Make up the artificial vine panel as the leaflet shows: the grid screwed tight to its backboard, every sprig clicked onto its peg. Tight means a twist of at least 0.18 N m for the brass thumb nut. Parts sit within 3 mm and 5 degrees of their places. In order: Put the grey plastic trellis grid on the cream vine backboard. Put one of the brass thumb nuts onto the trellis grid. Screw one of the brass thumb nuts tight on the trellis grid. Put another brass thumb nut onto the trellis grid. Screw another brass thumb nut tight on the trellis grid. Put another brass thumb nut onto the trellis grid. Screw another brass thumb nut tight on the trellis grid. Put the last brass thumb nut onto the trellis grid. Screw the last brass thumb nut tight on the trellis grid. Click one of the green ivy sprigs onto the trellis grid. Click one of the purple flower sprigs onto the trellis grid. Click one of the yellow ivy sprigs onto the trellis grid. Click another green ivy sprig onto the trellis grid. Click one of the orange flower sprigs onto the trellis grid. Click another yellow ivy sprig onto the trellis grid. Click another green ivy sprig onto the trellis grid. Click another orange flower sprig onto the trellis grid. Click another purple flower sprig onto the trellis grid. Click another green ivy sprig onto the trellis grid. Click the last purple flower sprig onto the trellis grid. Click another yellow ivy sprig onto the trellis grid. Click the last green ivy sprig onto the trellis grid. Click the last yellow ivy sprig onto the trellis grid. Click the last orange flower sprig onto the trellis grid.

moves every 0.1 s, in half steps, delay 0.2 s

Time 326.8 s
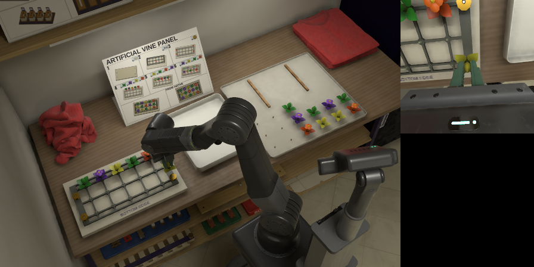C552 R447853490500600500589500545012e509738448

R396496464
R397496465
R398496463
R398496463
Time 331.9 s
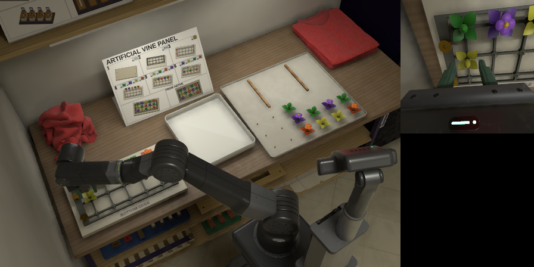C552 R377856465500600500589500545044e463772440

R584468542
R598488551
R601498552
R601504552
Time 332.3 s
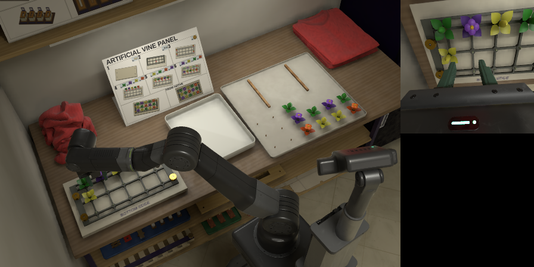C552 R390847473499600500589501545044e472761443

R601504552
R601506552
R601506552
R601504552
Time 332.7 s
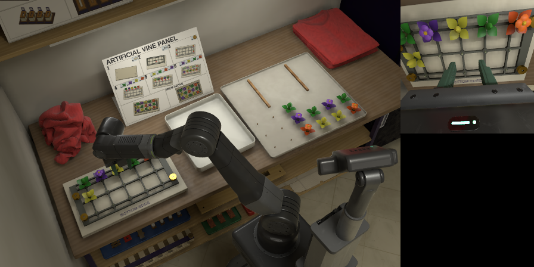C552 R412848484499600500589501545044e486750447

R601504552
R601504552
R601504552
R601504552
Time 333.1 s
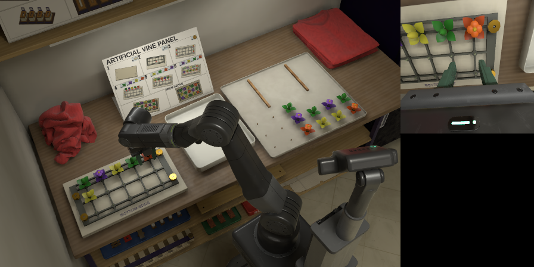C552 R433849496499600500589501545044e498744451

R601504552
R601506554
R601506554
R601504552
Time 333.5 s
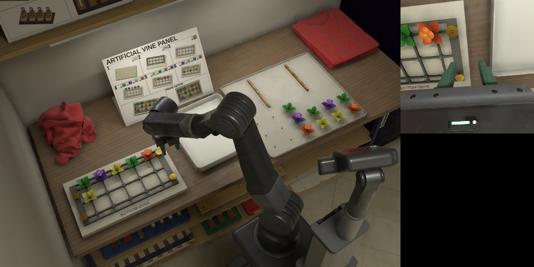C552 R454851507499600500589501545044e509740454

R601504552
R600506552
R599506553
R600506552
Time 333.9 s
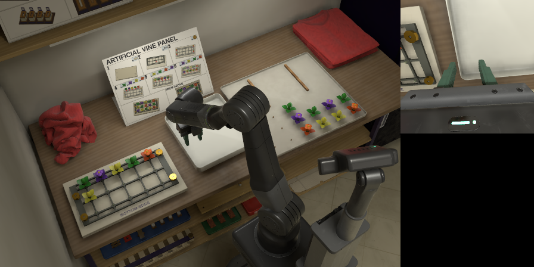C552 R476852519499600499589501545044e518737458

R601504552
R601504552
R599506553
R599506553
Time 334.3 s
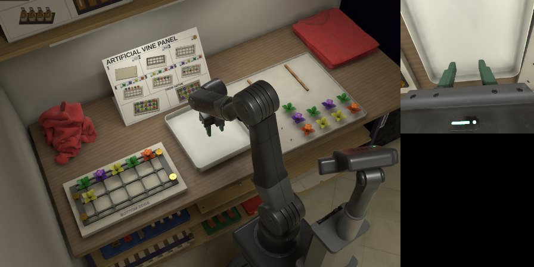C552 R497853530499600499589501545044e525737463

R599506553
R599506553
R599506553
R601506554
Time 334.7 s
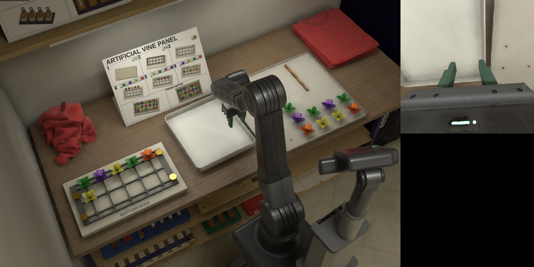C552 R518855542499600499589501545044e531738470

R601504552
R600504552
R597504553
R599506553
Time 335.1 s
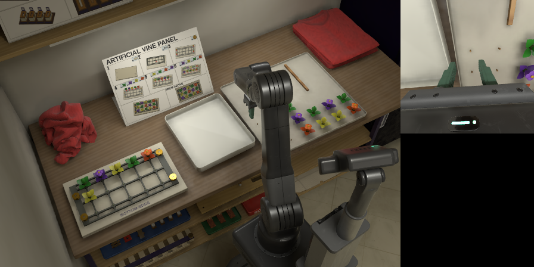C552 R540856553499600499589501545044e538741479

R598506551
R592504548
R584504542
R563502531
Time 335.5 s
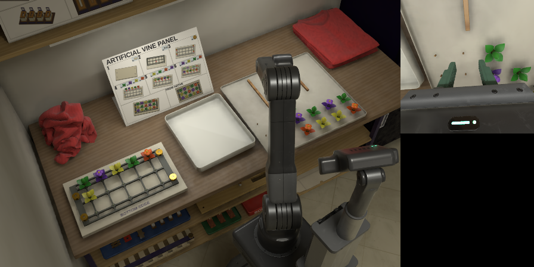C552 R561858565499600499589501545044e546746489

R539502520
R518498508
hold
hold
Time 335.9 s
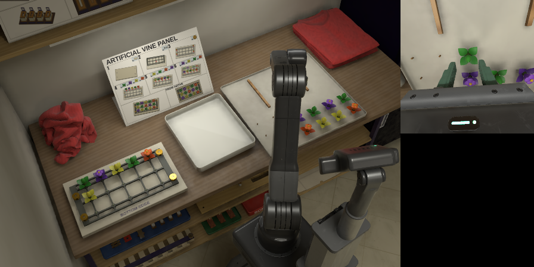C552 R573859571499600499589501545044e552750495

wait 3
R497500497
hold
R497498497
hold
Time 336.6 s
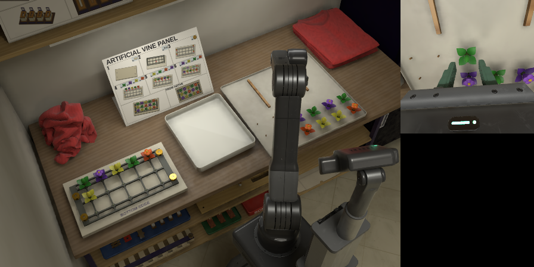C552 R573859571499600500589501545044e552751496

hold
hold
R499512497
R499526497
R501532498501500498500
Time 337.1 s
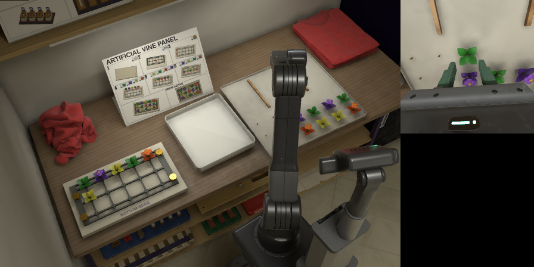C552 R573859571499600500589501545044e552750495

R500530500
R499526497
R499520497
R499510497
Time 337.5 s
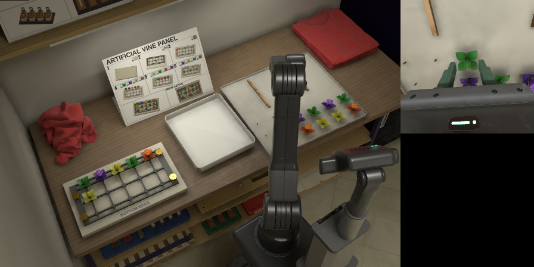C552 R573866571500600500589500545044e552753498

hold
hold
R499498497502500501460
R501498498502500501460
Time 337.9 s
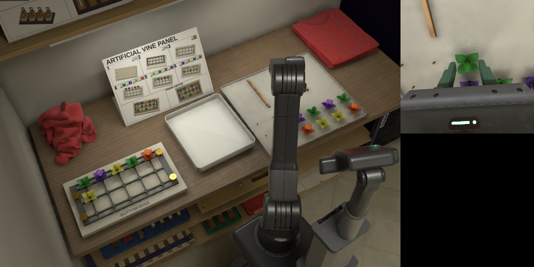C552 R573868571500600500589500545044e552754500

R501498498500500500460
hold
R499498497500500500464
hold
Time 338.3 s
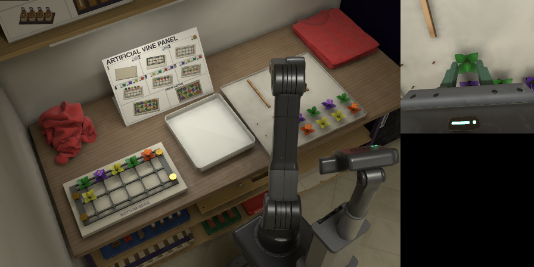C552 R573868571500600500589500545025e552754500

hold
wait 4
R499480497
R495460496
R480444486
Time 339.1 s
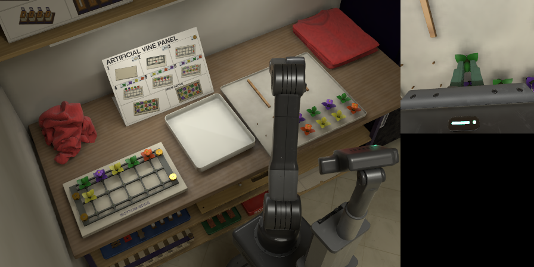C552 R573868571500600500589500545012e552754500

R461446476
R432462461
R412484451
R401494447
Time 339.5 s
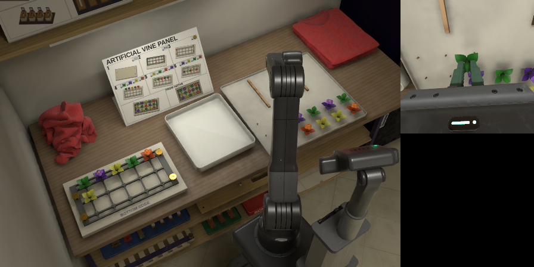C552 R567857568500600501589500545012e550749493

R402496445
R402496445
R402496445
R402496445
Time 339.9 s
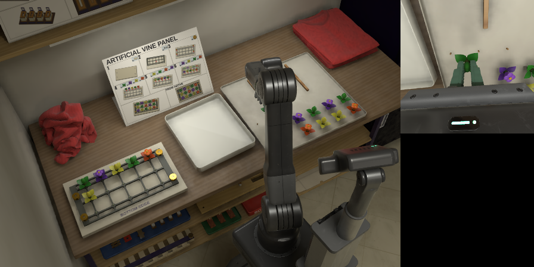C552 R546856557500600501589499545012e542743483

R402496445
R402496445
R402496445
R401496447
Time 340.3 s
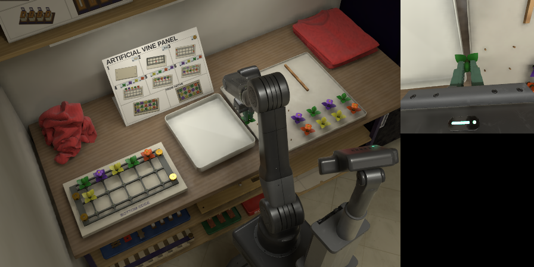C552 R528856547500600501589499545012e534739474

R404496446
R404496446
R404496446
R401498447
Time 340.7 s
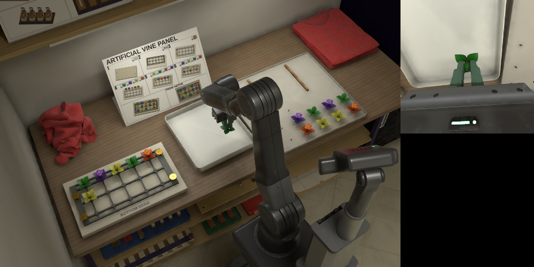C552 R504855534501600501589499545012e528738467

R401496447
R403496447
R403496447
R403498447
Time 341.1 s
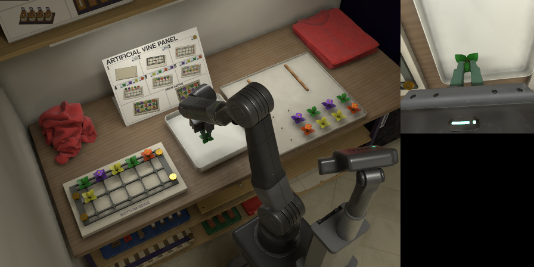C552 R483854523501600501589499545012e521737461

R403496447
R403496447
R403496447
R403498447
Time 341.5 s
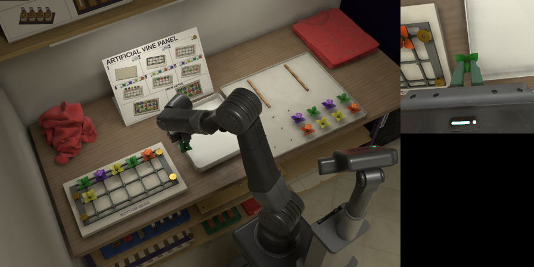C552 R462854511501600501589499545012e513739457

R403498447
R403496447
R403496447
R404496446
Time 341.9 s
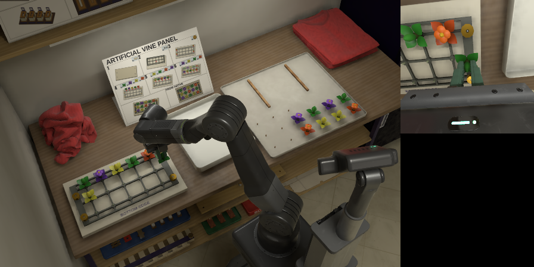C552 R441854500500600501589499545012e503742454

R404496446
R405496448
R405496448
R406496446
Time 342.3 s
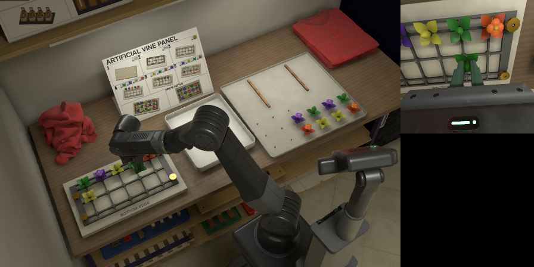C552 R420853489501600501589499545012e491747450

R408498447
R414500452
R426504460
R454514475
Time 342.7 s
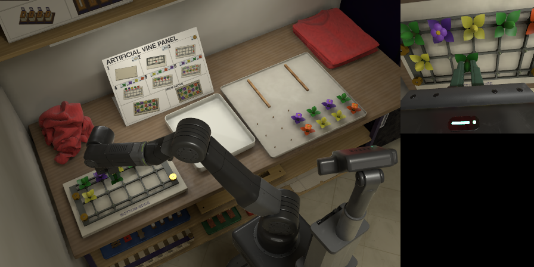C552 R399853478501600501589499545012e479756446

R483520488
R499514497
hold
hold
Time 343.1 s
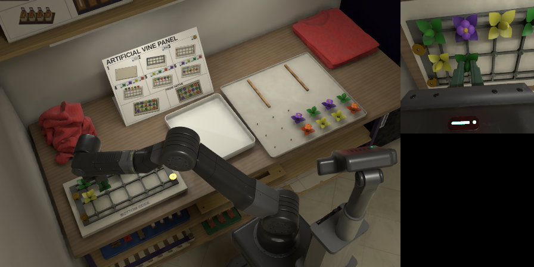C552 R390856473500600500589500545012e471762444

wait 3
R505496502
hold
hold
R504498500
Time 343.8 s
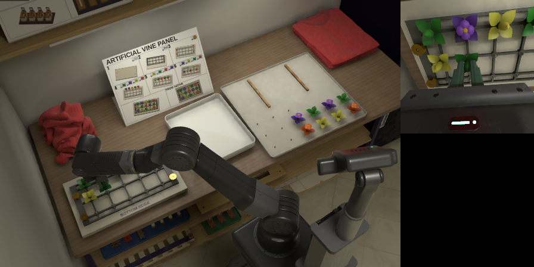C552 R391856473500600500589500545012e471762444

hold
hold
R503504497
R506510496
R506516496
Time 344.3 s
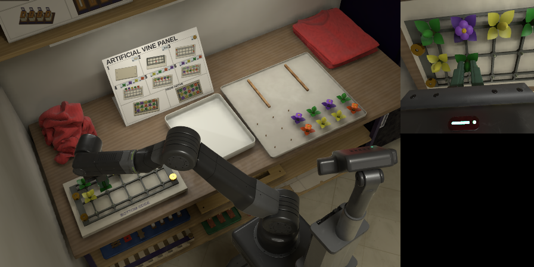C552 R391856473500600500589500545012e472762444

R503518497
R503518499
R503516499
R503510499
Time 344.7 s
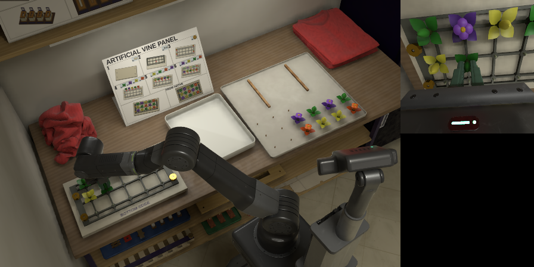C552 R391860473500600500589500545012e471763444

hold
R504502500
R504498500
hold
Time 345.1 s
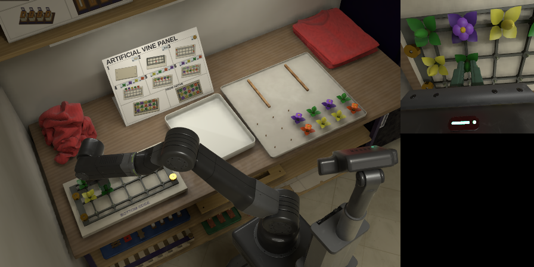C552 R391861473500600500589500545012e470763444

R504496500
hold
hold
R503500499
R503502499501500498532
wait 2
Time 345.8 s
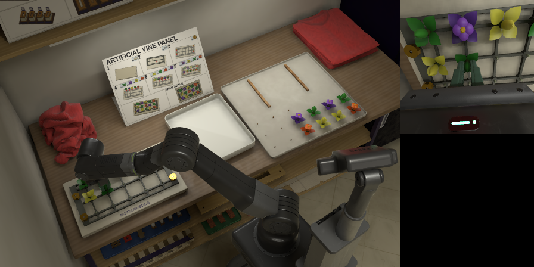C552 R391861473500600500589500545012e471763444

hold
hold
hold
hold
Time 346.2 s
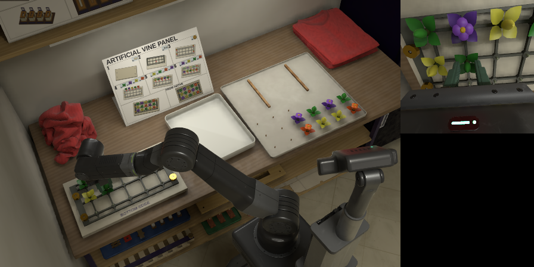C552 R391862473500600500589499545039e470763444

hold
R503478499
R506456501
R515436505
R531430510
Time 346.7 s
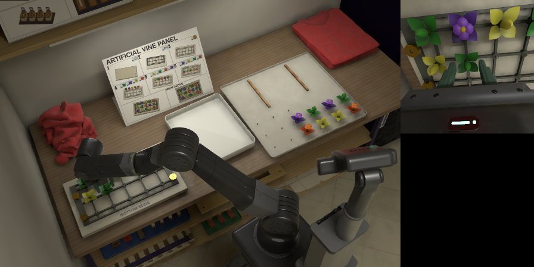C552 R391859473500600501589499545044e471763444

R560446518
R588468529
R603488535
R607500535
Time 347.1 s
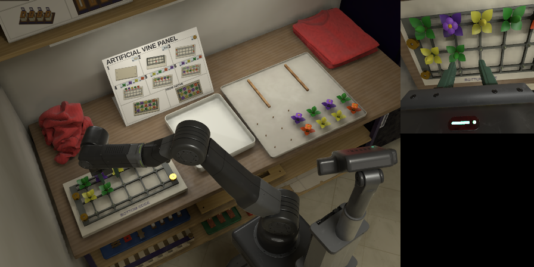C552 R400847476500600501589499545044e479755444

R607506535500500500500
R609504536
R609504536
R607504535
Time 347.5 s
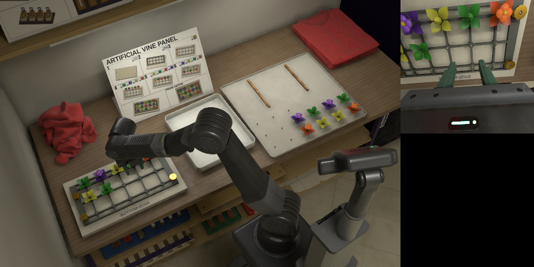C552 R423848484500600500589500545044e494745446

R607506535
R609506536
R609506536
R607504535
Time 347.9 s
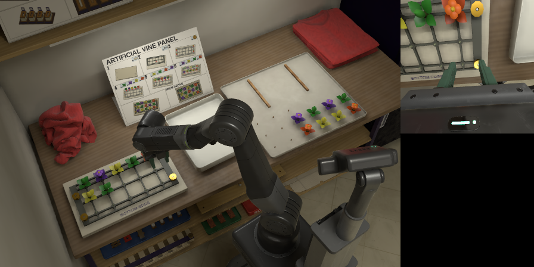C552 R446849491500600500589500545044e507739448

R607504535
R607506535
R607506535
R606506537
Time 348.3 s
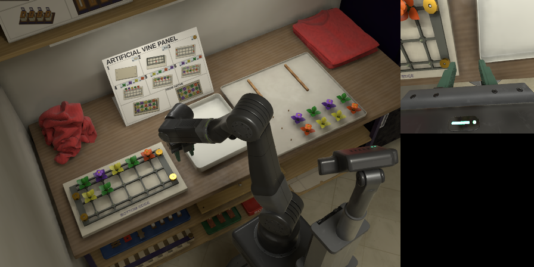C552 R469850499499600500589500545044e520735448

R606506537
R606506537
R607506535
R607506535
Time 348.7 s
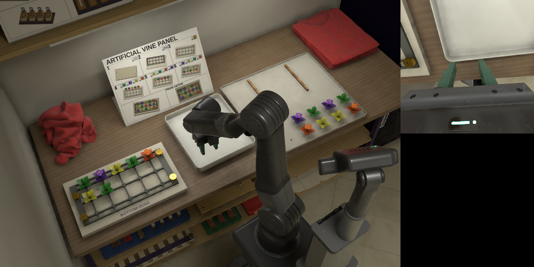C552 R491852507499600500589500545044e529733448

R604506536
R604506536
R606504537
R606504537
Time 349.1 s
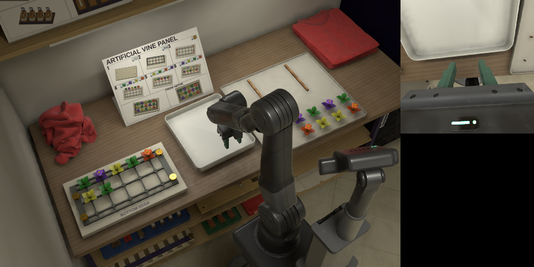C552 R514853514499600500589501545044e536732450

R605506539
R605506539
R605506539
R606506537
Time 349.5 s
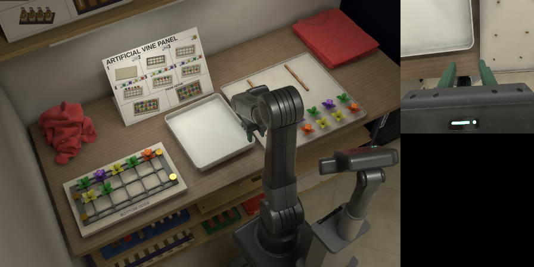C552 R536855522499600500589501545044e540732454

R608506538
R608506538
R605506539
R604506538
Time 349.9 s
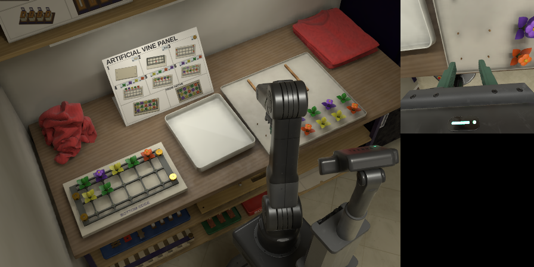C552 R559856530499600500589501545044e546734462

R600506536
R591506532
R568504524
R544502515
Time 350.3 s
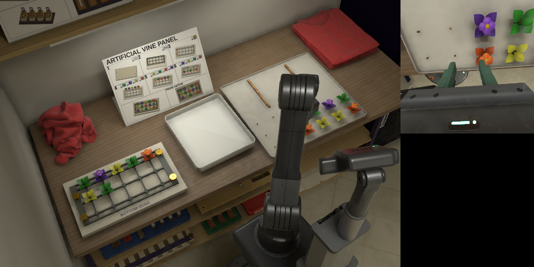C552 R581858538499600500589501545044e553738472

R519498506
R505498502
R500498500
hold
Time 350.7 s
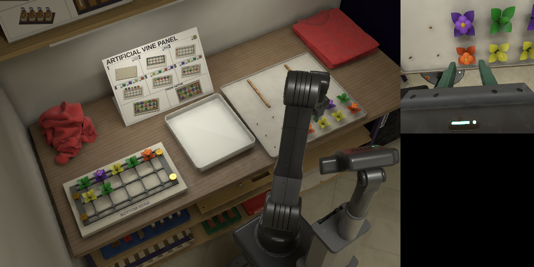C552 R589858540500600500589500545044e558740476

hold
hold
R496500498
R495500498
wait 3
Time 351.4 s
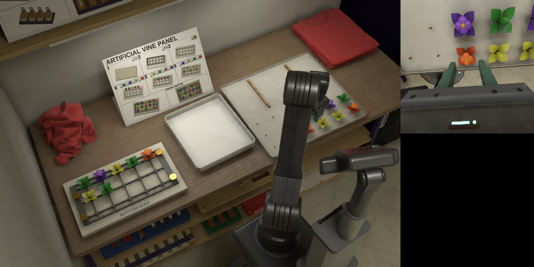C552 R589858541500600500589500545044e558740477

R498512499
R497526501
R497534501
R496534498
R497528497
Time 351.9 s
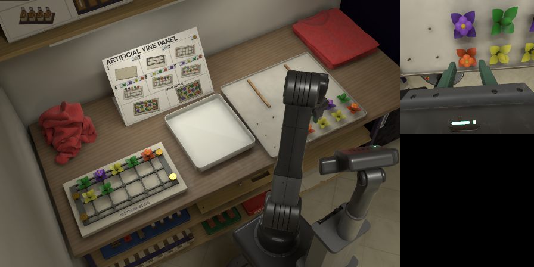C552 R589861541500600501589500545044e558741478

R498520499
R498510499
hold
hold
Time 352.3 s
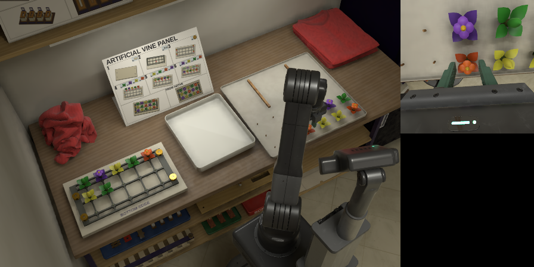C552 R588868541500600500589500545044e559743482

R501498498500500500460
R501500498500500500460
R499500497500500500460
hold
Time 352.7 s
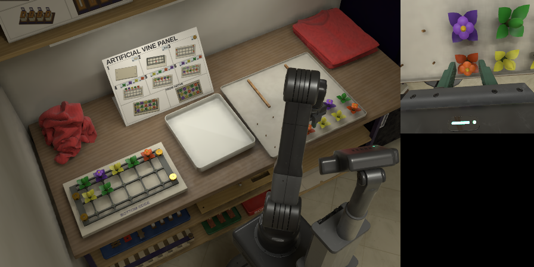C552 R588868541500600500589500545044e559743483

R498498499500500500460
R500498500500500500490
R501498498500500500490
R499498497500500500490
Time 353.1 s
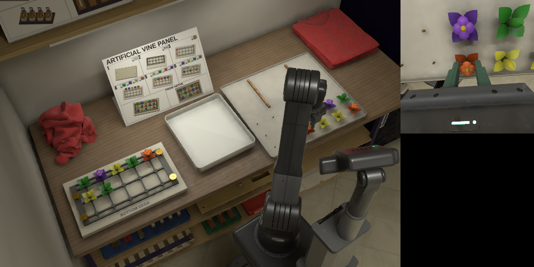C552 R588868541500600500589500545029e559743483

hold
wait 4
R499480497
R495460498
R480446491
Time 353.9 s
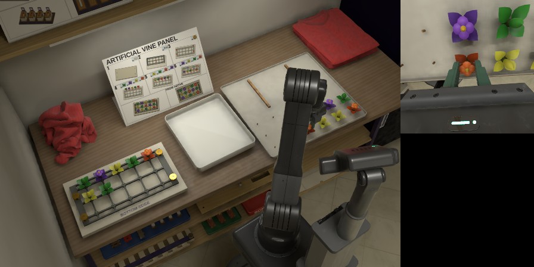C552 R588868541500600500589500545029e559743483

R459446484
R430464475
R407484469
R395494466
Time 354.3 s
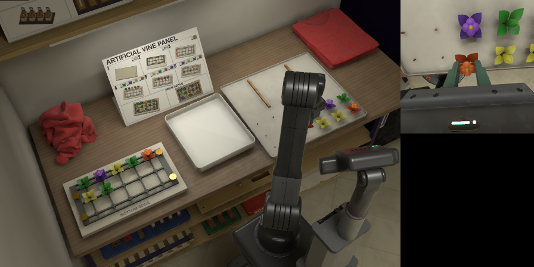C552 R584858539500600500589500545029e556739475

R394496463
R394496463
R396496464
R396498464
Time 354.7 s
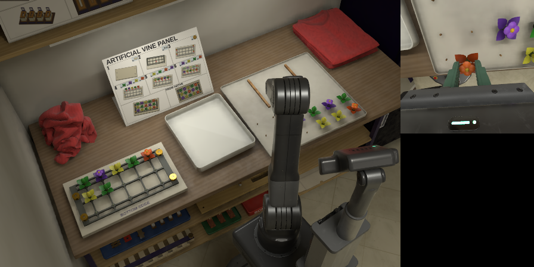C552 R563856533500600500589499545029e547735466

R396498464
R393496465
R393496465
R396498464
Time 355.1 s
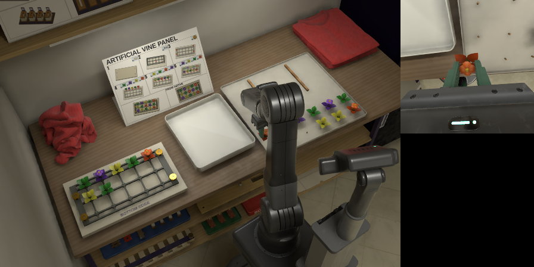C552 R541856525501600500589499545029e541733458

R396498464
R395496466
R395496466
R395496466
